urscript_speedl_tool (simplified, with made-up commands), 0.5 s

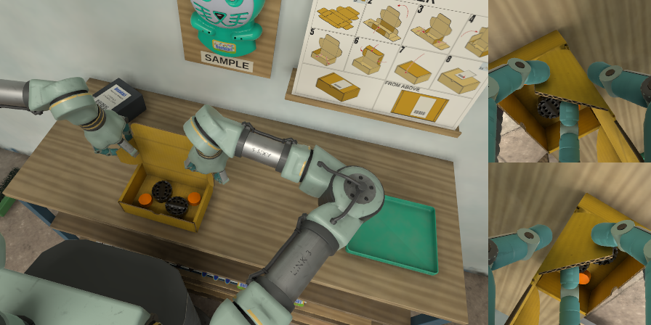R -56 717 450, -5 96 27, -35 23 -91, 36, tips 0 -25 146, 25 15 146, -21 12 146. L -278 717 506, 17 96 21, 12 -23 97, 36, tips 0 26 146, 24 -14 146, -21 -12 147. Base. Camera 884, 3 84 54, 100 -4 0

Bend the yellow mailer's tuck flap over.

right: speedl(in_tool([0.016, -0.007, -0.093, -0.01, -0.12, -0.35]), a=5)
right: rq_move(196)
right: set_thumb([0.000, 0.000, 0.000])
right: set_index([-0.003, -0.002, 0.001])
right: set_middle([0.000, 0.000, 0.000])
left: speedl(in_tool([0.016, 0.007, -0.095, 0.00, -0.13, 0.35]), a=5)
left: rq_move(196)
left: set_thumb([0.000, -0.002, 0.000])
left: set_index([-0.003, 0.001, 0.000])
left: set_middle([0.000, 0.000, 0.000])
set_base([0.000, 0.000, 0.000])
